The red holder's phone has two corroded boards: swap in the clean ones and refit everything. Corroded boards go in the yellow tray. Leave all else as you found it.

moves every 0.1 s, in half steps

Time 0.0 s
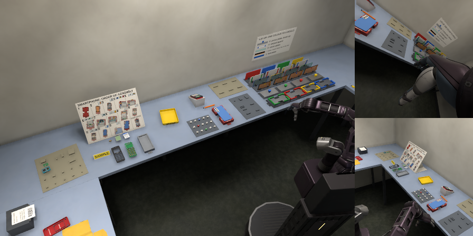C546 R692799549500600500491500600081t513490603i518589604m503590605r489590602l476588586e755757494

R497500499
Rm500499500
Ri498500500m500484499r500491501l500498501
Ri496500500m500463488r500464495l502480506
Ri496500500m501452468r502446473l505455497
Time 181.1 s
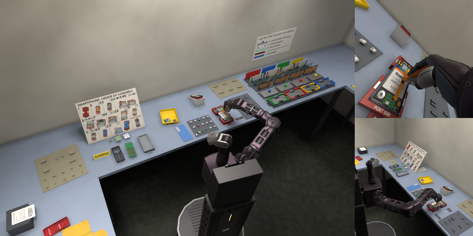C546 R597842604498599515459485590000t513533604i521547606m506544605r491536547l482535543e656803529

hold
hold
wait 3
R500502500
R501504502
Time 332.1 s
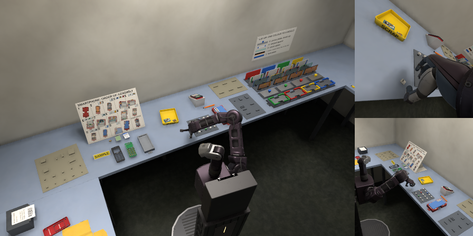C546 R528850550500600500504500600026t513512591i513565592m505537563r491533556l482533550e589777519

Rt501509500i501497500
Rt500503500i500498499m500500499r500500499l501500499
Ri500495500m499500500r500501500l501500500
Rt500501500i500499500m499500500
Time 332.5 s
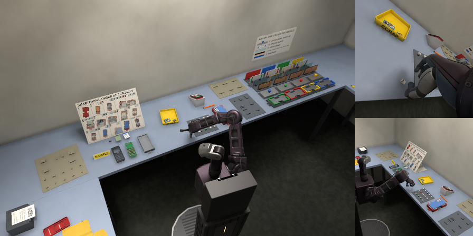C546 R528850550500600500504500600018t514518591i514560591m505537562r492534555l482533550e589777519

Rt500500499i501495499m500500499r500500499l500500499
Rt500504500i500498500m501500500r500499500l500500501
Ri500499500l500500501
Rt500502500i500498500r500500499l501500500
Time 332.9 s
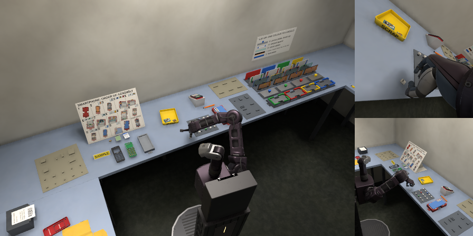C546 R528850550500600500504500600013t514522591i514557591m506537562r492533555l482533550e589777519

Rt500502500i500499500r500501500l500500499
Rt500500499i500498499
Rt501501500i500500501r500500501l500500501
Rt500501500i500498500r500500499l501500500
R499502498502502499500t500500501i500501501r500500501l500500501
R499504498502506499500r500500501
R499508498500510500500i500501500r500500501
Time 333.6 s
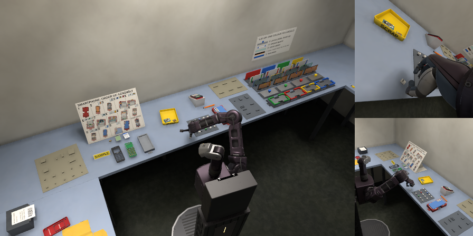C546 R529851550500600500506500600011t514523591i515556592m506537562r492534556l482533550e588777519

R499512498500514500500
R499514498500516500500r500500499
R499512496500514500500
R499510496500512500500
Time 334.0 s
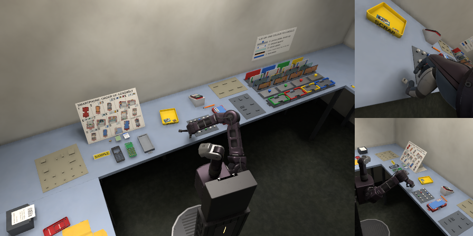C546 R529853550500600500516500599011t514522591i515556592m506537562r492534556l482533551e586778519

R499512496t500501499
R499516498
R499516498
R499514498
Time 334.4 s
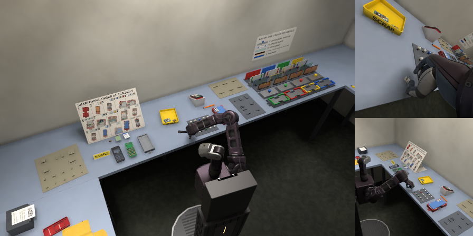C546 R529856550500600500518500598011t514523590i515556592m506537562r492534555l482533551e584780520

R499510498
hold
hold
hold
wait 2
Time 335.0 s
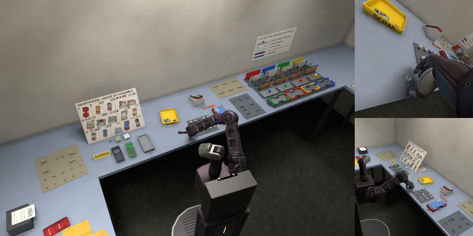C546 R529858549500600500518500598011t514523590i515556592m506537562r492534555l482533551e584780521

R497506499500502500500
R497514499500504500500
R497518499
R497516499
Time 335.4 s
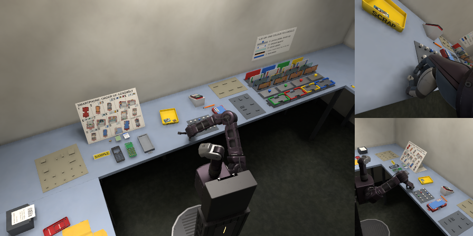C546 R528860550500600500520500598011t514523590i515556592m506537562r492534555l482533551e583782522

R499512498
R499510498
R499508498
R499508498
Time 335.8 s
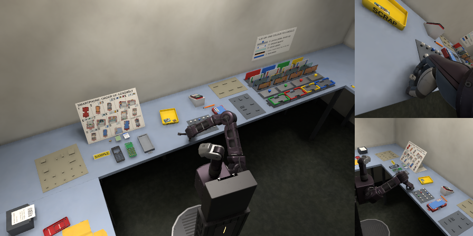C546 R528862550500600500520500598011t514523590i515556592m506537562r492534555l482533551e582783522

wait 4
R499502498
hold
hold
hold
Rt500504501i500496501
hold
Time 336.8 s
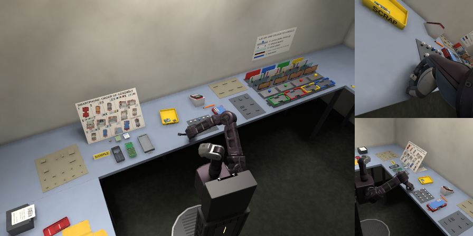C546 R528863550500600500520500598008t514525591i515554591m506537562r492534555l482533551e582783523

Ri500496500
Rt500503500i500495501
hold
Rt500497500i500495501
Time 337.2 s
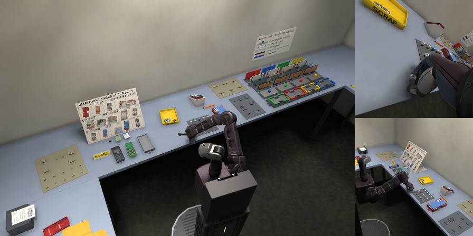C546 R528863550500600500520500598003t514528591i515549592m506537562r492534555l482533551e582783523

Rt500497500i500499500
Rt501501499i501498499m499500499r500500499l500500499
Rt501505498i501497498m500500497r500500497l501500498
hold
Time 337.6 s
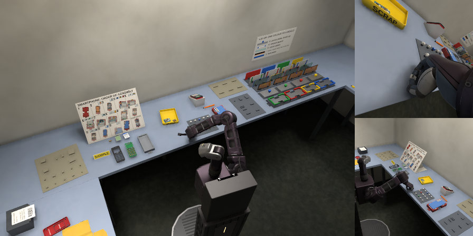C546 R529863550500600500520500598002t515527590i516547591m505537560r492534554l482533549e582783523

Ri500496499m500500497l501500498
Rm500500497r500500498l500500498
Rt500504499r500500498l500500498
Rm500500497r500500498l500500498
